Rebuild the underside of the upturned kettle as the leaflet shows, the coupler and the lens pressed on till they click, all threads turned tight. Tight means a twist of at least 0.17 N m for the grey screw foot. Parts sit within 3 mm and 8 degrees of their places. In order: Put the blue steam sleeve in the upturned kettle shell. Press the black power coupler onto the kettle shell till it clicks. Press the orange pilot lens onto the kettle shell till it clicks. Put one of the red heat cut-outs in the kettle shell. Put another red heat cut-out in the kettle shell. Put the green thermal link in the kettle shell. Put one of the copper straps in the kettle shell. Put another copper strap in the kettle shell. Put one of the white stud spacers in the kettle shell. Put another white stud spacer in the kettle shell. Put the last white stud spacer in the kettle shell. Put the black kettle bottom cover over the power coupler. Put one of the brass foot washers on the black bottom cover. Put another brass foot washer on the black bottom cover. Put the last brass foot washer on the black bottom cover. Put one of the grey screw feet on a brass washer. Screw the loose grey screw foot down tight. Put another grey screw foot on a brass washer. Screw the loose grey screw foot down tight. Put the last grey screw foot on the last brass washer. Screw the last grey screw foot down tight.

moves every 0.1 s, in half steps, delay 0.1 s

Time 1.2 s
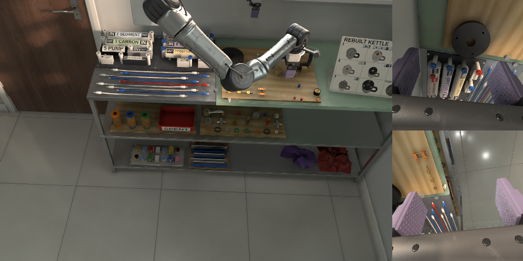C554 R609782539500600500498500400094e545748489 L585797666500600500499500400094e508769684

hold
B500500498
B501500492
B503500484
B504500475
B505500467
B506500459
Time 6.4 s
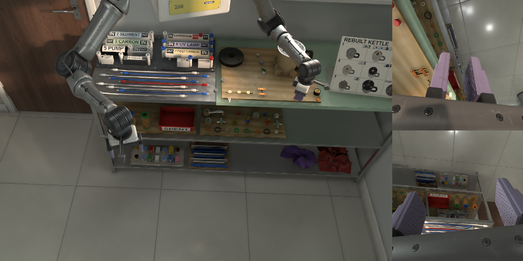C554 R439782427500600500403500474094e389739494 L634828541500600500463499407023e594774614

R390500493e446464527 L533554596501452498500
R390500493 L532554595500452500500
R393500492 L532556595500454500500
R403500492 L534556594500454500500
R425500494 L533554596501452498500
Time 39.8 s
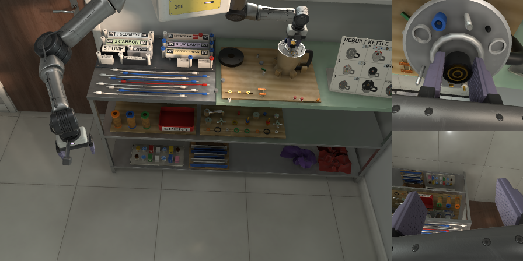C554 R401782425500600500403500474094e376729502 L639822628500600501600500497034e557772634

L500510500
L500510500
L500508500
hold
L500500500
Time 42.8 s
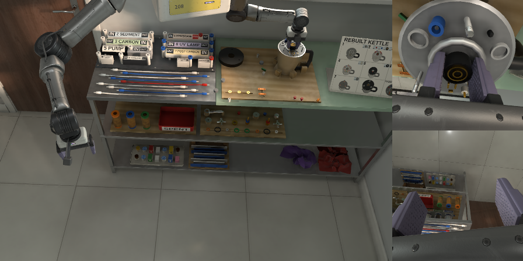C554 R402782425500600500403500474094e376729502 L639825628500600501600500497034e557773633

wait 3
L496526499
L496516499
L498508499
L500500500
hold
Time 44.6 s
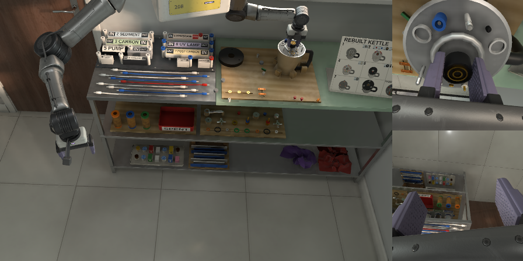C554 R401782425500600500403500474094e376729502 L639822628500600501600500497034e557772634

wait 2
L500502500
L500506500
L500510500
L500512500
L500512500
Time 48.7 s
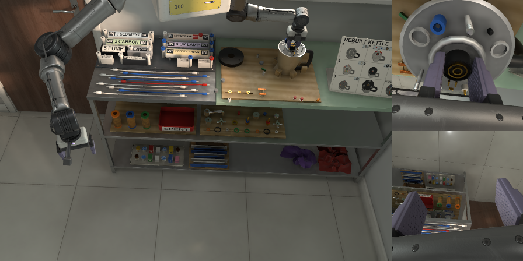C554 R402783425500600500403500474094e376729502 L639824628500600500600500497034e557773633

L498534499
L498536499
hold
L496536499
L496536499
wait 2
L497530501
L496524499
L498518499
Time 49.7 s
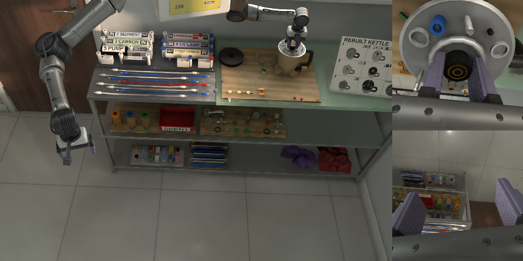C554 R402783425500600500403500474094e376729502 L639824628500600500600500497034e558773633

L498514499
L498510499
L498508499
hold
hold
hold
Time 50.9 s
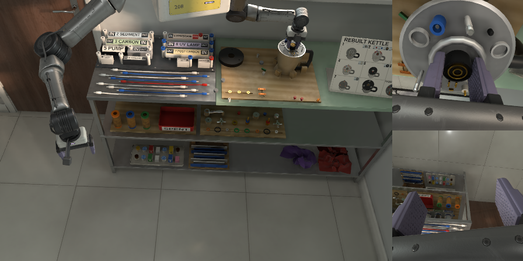C554 R401782425500600500403500474094e376729502 L639825628500600500600500497035e558773633

hold
hold
hold
L500504500
hold
L500502500
hold
L500500500
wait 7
L500500500500500500490
L500500500500500500510
L500500500500500500505
hold
hold
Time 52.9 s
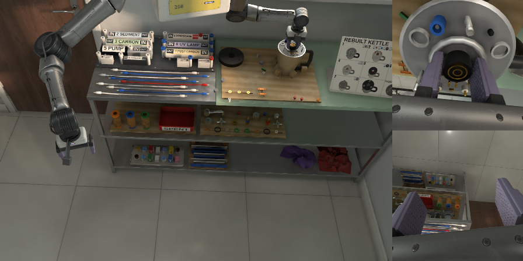C554 R401782425500600500403500474094e376729502 L639825628500600500600500497043e557773633

hold
hold
hold
hold
L500502500500500500497
L500502500500500500496
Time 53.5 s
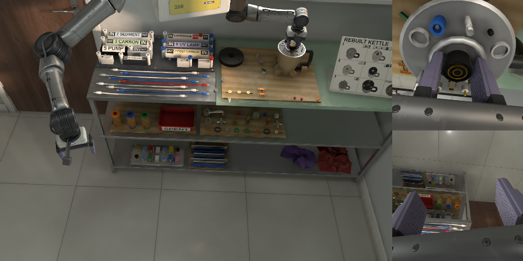C554 R401782425500600500403500474094e376729502 L639825628500600500600500497040e557773633

L500500500
L500500500500500500497
hold
hold
hold
hold
L500500500500500500496
L500498500500500500509
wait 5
L500498500500500500510
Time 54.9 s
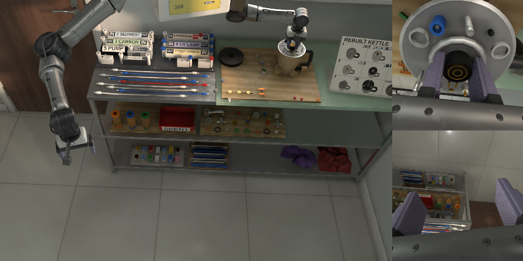C554 R401782425500600500403500474094e376729502 L639825628500600500600500497035e557773633

L500498500500500500506
hold
hold
hold
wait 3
L500480500
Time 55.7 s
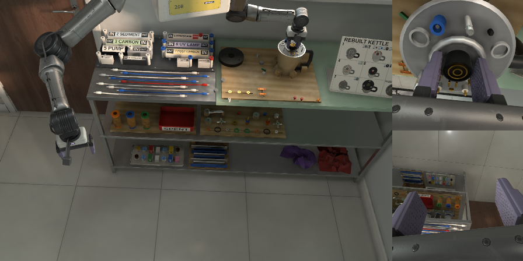C554 R401782425500600500403500474094e376729502 L639825628500600500600500497041e557773633

L501458498
L509440489501504498500
L519438474501508498482
L537456447499516497500
L551484426498522496500
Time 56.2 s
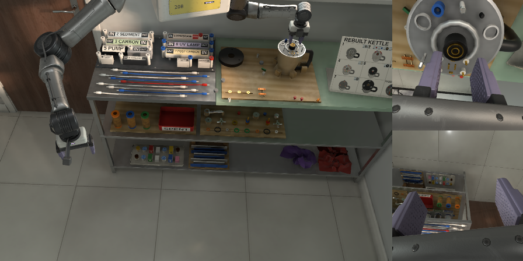C554 R401782425500600500403500474094e376729502 L641813625501600501600499493041e561772634

L557518416499524494500
L557544420499524494500
L551562426499524494500
L549568429499522494500
L549572429499522494500e550510461
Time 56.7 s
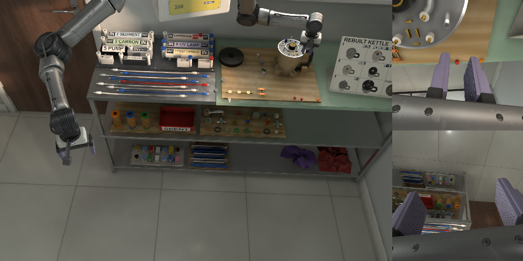C554 R401782425500600500403500474094e376729502 L654819606505600499596495474023e573775627

L548574431498522496500e553506458
L548574431498522496500
L546574432498520496500
L548572431499520494500
L546572432499520494500
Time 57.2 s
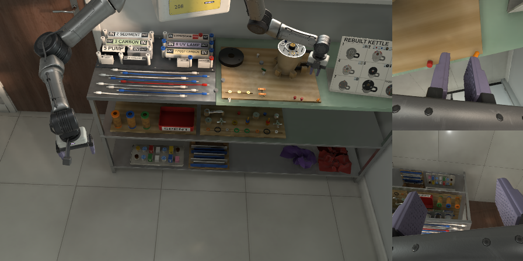C554 R401782425500600500403500474094e376729502 L666839588507600496589492456023e587777615

L543570435498520496500
L538568441498518496500
L527556463498512496500
L512544482498506499500
L502524497
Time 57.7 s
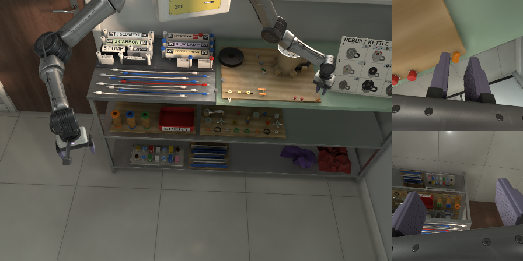C554 R401782425500600500403500474094e376729502 L677856573510599493581488443023e601775598

hold
L500500500
hold
L500502500
L502512501
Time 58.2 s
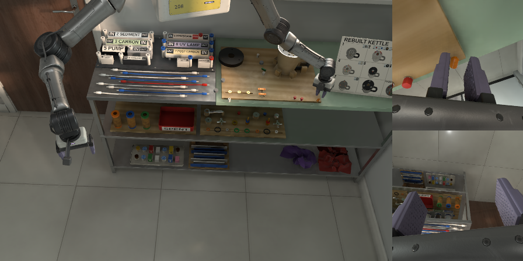C554 R401782425500600500403500474094e376729502 L677859572510599493581488442023e603774595

L503522502
L504526501
L503524499
L500522500
L498518499
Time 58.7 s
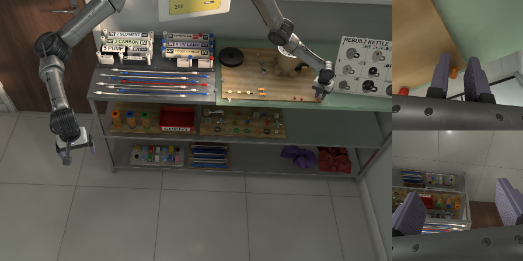C554 R401782425500600500403500474094e376729502 L677865573510599493581488442023e607773591

L500510500
hold
hold
L500500500500500500484
hold
hold
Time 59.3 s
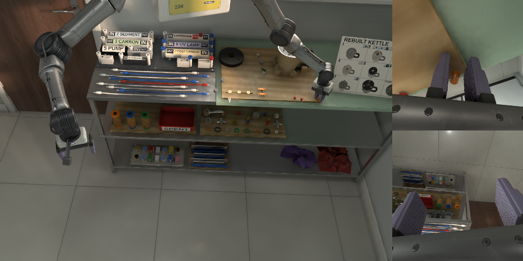C554 R401782425500600500403500474094e376729502 L677867573510599493581488442023e609772589

hold
hold
hold
hold
hold
L500480500
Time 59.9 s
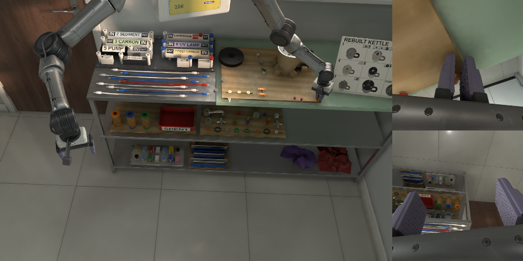C554 R401782425500600500403500474094e376729502 L677867573510599493581488442011e609772589

L499460502
L496440507504500498500
L490430512508500495500
L475422527519500489500
L460422543528500483500
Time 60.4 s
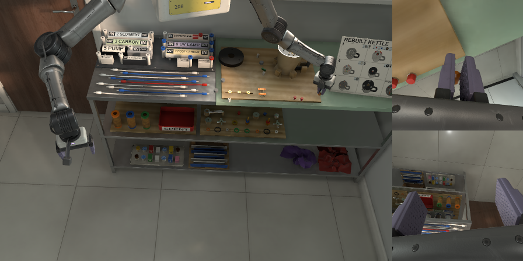C554 R401782425500600500403500474094e376729502 L676853574512599497580488442011e601775598

L447426559537500476500
L439430568544500473500
L437430571546502470500
L437428571547502468500e425490571
L436428573547502468500e429484568
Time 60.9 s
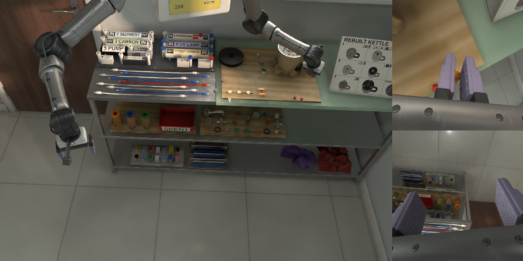C554 R401782425500600500403500474094e376729502 L662834590535589530577491437011e580778617

L436426573547502468500e431480562
L435426570545502467500e431478558
L435426570546502466500e432472556
L433430571546502466500e433468555
L433434571547504464500e435462553
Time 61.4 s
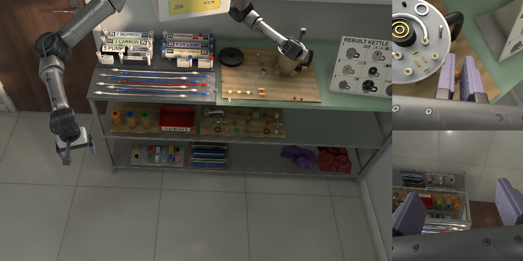C554 R401782425500600500403500474094e376729502 L646815608557557559574495433011e562772634

L431448570547504464500e438462548
L432464568546504463500e442464538
L435490563543504463500e451474523
L442514556538506467500e465486510
L460538536526504479500e483502496
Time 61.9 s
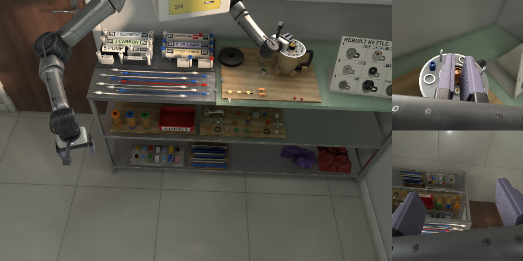C554 R401782425500600500403500474094e376729502 L629807625571511570571499429011e547763645

L479550517514502490500
L494550506
L499544502
L500526500
hold
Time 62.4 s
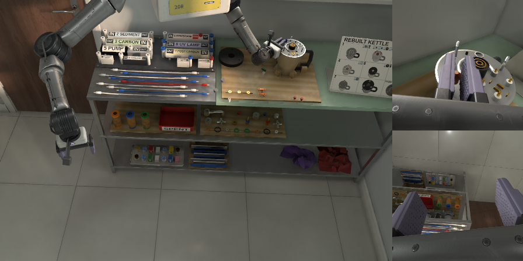C554 R401782425500600500403500474094e376729502 L625818629572499569569500428011e546766642

hold
hold
L499502502
L499506502
L500510500
L501510498
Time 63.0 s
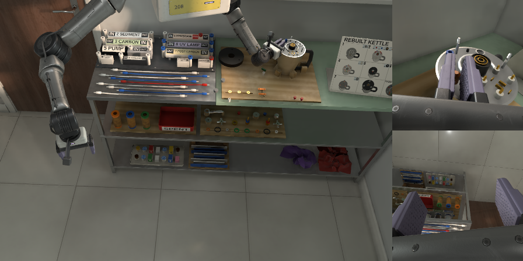C554 R401782425500600500403500474094e376729502 L625819629572500569569500428011e546767641

L500508500
L500506500
L500502500500500500510
L501500498500500500505
L500500500
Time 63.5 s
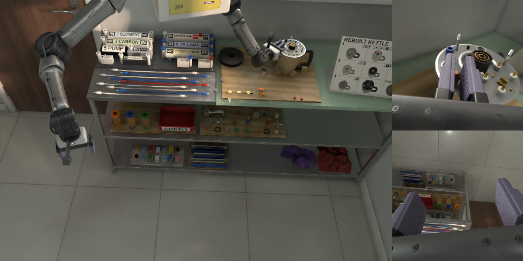C554 R401782425500600500403500474094e376729502 L625821629572500569569500428011e547767640

hold
hold
hold
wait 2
L500480500
L500460500496498502500
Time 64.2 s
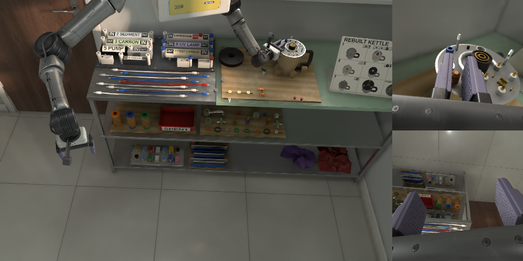C554 R401782425500600500403500474094e376729502 L625821629572500569569500428016e547767640

L499448504487490513500
L500450507476484522500e482476524
L500470507467478529500e486484515
L500492507460474531506e491494503
L498506503458474532500
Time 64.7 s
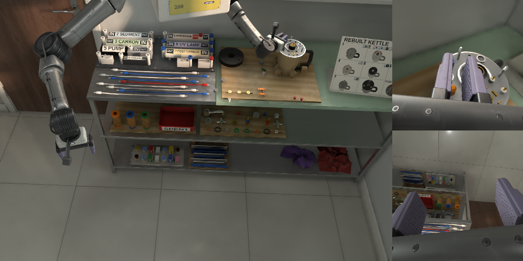C554 R401782425500600500403500474094e376729502 L625810630563520575576500436016e543762645

L498510503454474530500
L498512503454472527500
L497510501452472526500
L497510501451474523500e508506495
L497508501451474520500e507504497
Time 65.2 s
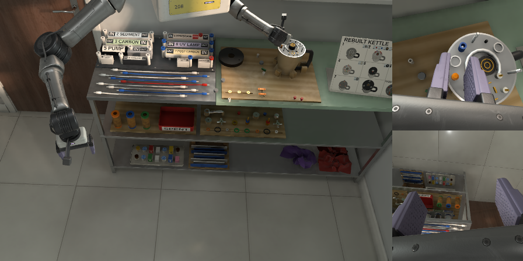C554 R401782425500600500403500474094e376729502 L624812631534563569590500456022e542764643

L498508499449474519500e506506494
L498508496447472516500e504508491
L499508497446472513500
L501506496447474511500
L502504494447474508500
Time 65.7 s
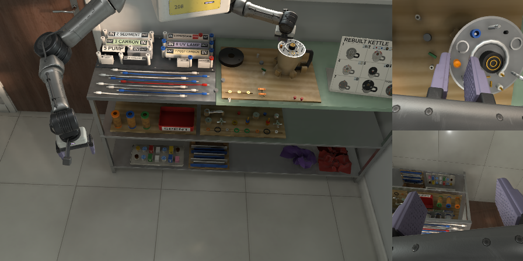C554 R401782425500600500403500474094e376729502 L624815631507594533598500481022e543766640

L502506494449474505500
L501516496462480504500
L499526497476488501500
L499520497
L500508500
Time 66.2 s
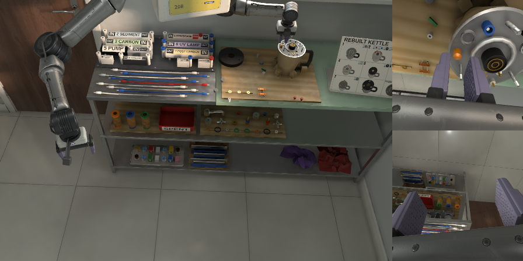C554 R401782425500600500403500474094e376729502 L624818629500600500600500498022e542769637

L502500501500500500500
hold
L500500500
L500502500
L500510500
